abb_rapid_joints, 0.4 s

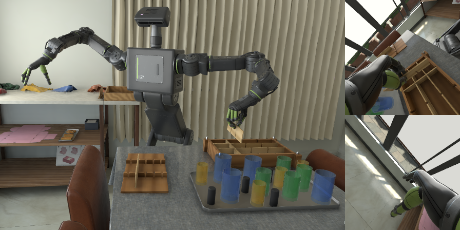R joints 31 120 -37 119 77 -55 63, 354 -524 1008, 0 0 -100, 78 -63 0, 96, tips 15 -12 123, 21 106 124, 4 106 125, -13 107 122, -28 104 102. L joints 58 102 -71 88 136 -75 -89, 307 512 910, 0 -3 -100, -40 92 -2, 0, tips 16 -40 123, 22 -56 123, 4 -55 123, -10 -40 66, -22 -39 59. Torso joints 375. Base. Camera 1454 669 1219, -91 -35 -24, -37 93 4
T_ROB_R: MoveAbsJ [31.1,119.5,-37.1,119.3,77.4,-54.6,63.2], vmax, fine, tool0;
T_ROB_R: g_MoveTo 96.0;
T_ROB_R: Set_thumb [15.0,-12.0,123.1];
T_ROB_R: Set_index [21.1,105.7,124.2];
T_ROB_R: Set_middle [4.0,106.3,125.3];
T_ROB_R: Set_ring [-12.5,106.7,121.6];
T_ROB_R: Set_little [-28.1,104.4,102.2];
T_ROB_L: MoveAbsJ [57.8,101.6,-70.9,88.1,136.2,-74.5,-89.4], vmax, fine, tool0;
T_ROB_L: g_MoveTo 0.0;
T_ROB_L: Set_thumb [15.8,-40.2,123.2];
T_ROB_L: Set_index [21.9,-55.8,122.8];
T_ROB_L: Set_middle [4.3,-54.8,123.4];
T_ROB_L: Set_ring [-9.7,-40.1,65.7];
T_ROB_L: Set_little [-21.5,-39.2,59.4];
Set_torso [374.9];
Set_base [0.0,0.0,0.0];

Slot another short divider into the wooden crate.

T_ROB_R: MoveAbsJ [31.0,119.5,-37.0,119.3,77.4,-54.6,63.2], vmax, fine, tool0;
T_ROB_R: Set_thumb [14.9,-12.0,123.1];
T_ROB_L: MoveAbsJ [56.3,104.2,-78.4,78.3,142.1,-78.0,-103.8], vmax, fine, tool0;
T_ROB_L: Set_thumb [16.8,-47.0,120.7];
T_ROB_L: Set_index [21.6,-51.7,121.3];
T_ROB_L: Set_middle [4.6,-52.0,122.1];
T_ROB_L: Set_ring [-9.7,-40.0,65.7];
T_ROB_L: Set_little [-21.1,-39.2,59.2];
Set_base [0.0,0.1,0.0];
